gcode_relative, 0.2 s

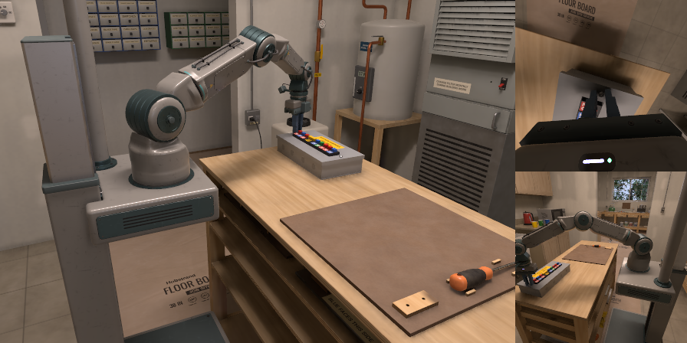R 659 334 82, 0 1 -100, 93 38 0, 15. Base. Camera -120 -970 521, 39 84 -38, 91 -42 0

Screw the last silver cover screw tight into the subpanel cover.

G91 G1 X-0.4 Y0.4 Z-0.9 A-0.2 B-0.5 C24.6 S14.5
